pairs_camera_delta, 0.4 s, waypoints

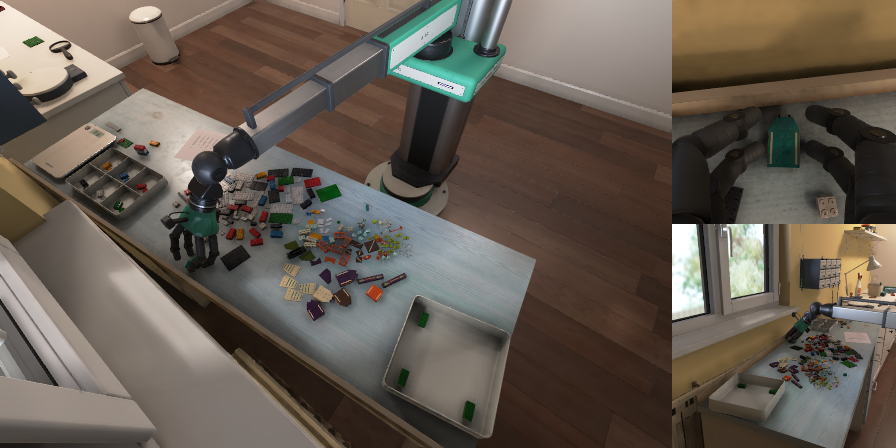R -360 88 794, -34 86 39, -79 -48 37, 38, tips 18 -27 147, 18 27 147, -18 27 146, -18 -27 146. Camera 716, -4 -56 -83

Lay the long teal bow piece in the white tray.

position x=-1 y=+1 z=+0 rotation rx=-0.4 ry=+0.6 rz=+0.2 grip=-25 thumb thumb_x=+0 thumb_y=+13 thumb_z=+0 index index_x=+0 index_y=-11 index_z=+0 middle middle_x=+0 middle_y=-12 middle_z=+0 ring ring_x=+0 ring_y=+13 ring_z=+0
